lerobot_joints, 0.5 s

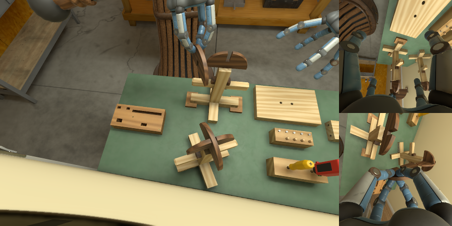R joints 28 73 -80 132 51 -104 126, 581 29 404, 50 14 -86, 75 -57 34, 13, tips 0 -16 179, 16 -2 177, -2 17 178, -17 3 178. L joints 94 61 -86 109 -84 89 68, 530 442 268, 9 -57 -82, 60 69 -41, 195, tips 0 110 179, 110 0 178, 0 -110 178, -109 0 179. Torso joints 469. Base. Camera 990 -24 802, -41 -7 -91, 1 100 -8
{"right_j1.pos": 27.7, "right_j2.pos": 73.0, "right_j3.pos": -80.3, "right_j4.pos": 132.5, "right_j5.pos": 51.3, "right_j6.pos": -104.1, "right_j7.pos": 125.7, "right_grip.pos": 7, "right_thumb_x.pos": 0.0, "right_thumb_y.pos": -16.3, "right_thumb_z.pos": 178.7, "right_index_x.pos": 16.0, "right_index_y.pos": -1.8, "right_index_z.pos": 177.3, "right_middle_x.pos": -2.1, "right_middle_y.pos": 16.8, "right_middle_z.pos": 178.1, "right_ring_x.pos": -17.2, "right_ring_y.pos": 2.9, "right_ring_z.pos": 178.0, "left_j1.pos": 94.4, "left_j2.pos": 60.9, "left_j3.pos": -85.8, "left_j4.pos": 108.6, "left_j5.pos": -84.2, "left_j6.pos": 89.2, "left_j7.pos": 68.3, "left_grip.pos": 100, "left_thumb_x.pos": 0.0, "left_thumb_y.pos": 110.0, "left_thumb_z.pos": 179.2, "left_index_x.pos": 109.7, "left_index_y.pos": -0.1, "left_index_z.pos": 178.5, "left_middle_x.pos": 0.1, "left_middle_y.pos": -109.7, "left_middle_z.pos": 178.4, "left_ring_x.pos": -109.4, "left_ring_y.pos": -0.1, "left_ring_z.pos": 179.1, "t1.pos": 468.6, "forward.pos": 0.0, "left.pos": 0.0, "turn_left.pos": 0.0}

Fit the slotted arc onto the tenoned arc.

{"right_j1.pos": 6.4, "right_j2.pos": 91.8, "right_j3.pos": -86.5, "right_j4.pos": 121.5, "right_j5.pos": 64.8, "right_j6.pos": -106.4, "right_j7.pos": 163.7, "right_grip.pos": 0, "right_thumb_x.pos": -2.0, "right_thumb_y.pos": -5.3, "right_thumb_z.pos": 172.7, "right_index_x.pos": 6.7, "right_index_y.pos": 6.9, "right_index_z.pos": 172.1, "right_middle_x.pos": 7.6, "right_middle_y.pos": 2.8, "right_middle_z.pos": 170.1, "right_ring_x.pos": -4.2, "right_ring_y.pos": -8.0, "right_ring_z.pos": 170.8, "left_j1.pos": 94.4, "left_j2.pos": 61.0, "left_j3.pos": -85.8, "left_j4.pos": 108.8, "left_j5.pos": -84.1, "left_j6.pos": 89.1, "left_j7.pos": 68.5, "left_grip.pos": 100, "left_thumb_x.pos": 0.0, "left_thumb_y.pos": 110.4, "left_thumb_z.pos": 179.3, "left_index_x.pos": 109.6, "left_index_y.pos": -0.1, "left_index_z.pos": 178.6, "left_middle_x.pos": 0.1, "left_middle_y.pos": -109.6, "left_middle_z.pos": 178.5, "left_ring_x.pos": -109.3, "left_ring_y.pos": -0.1, "left_ring_z.pos": 179.2, "t1.pos": 467.9, "forward.pos": 0.0, "left.pos": 0.1, "turn_left.pos": 0.0}
